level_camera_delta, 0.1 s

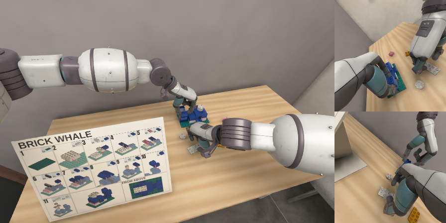R 131 560 326, 0 100 -1, -44 1 90, 22, tips 24 28 133, 25 88 135, 8 54 93. L 85 498 477, 0 100 0, -98 0 -22, 13, tips 21 -34 153, 23 -80 154, 9 -56 79. Base. Head 11 46. Camera 594, 0 72 69, 100 0 0

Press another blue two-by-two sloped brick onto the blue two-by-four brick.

R500500500t500500500i500500501m499500500 L500500500500500500487t503479494i503520494m500500500 B500500500 E499500
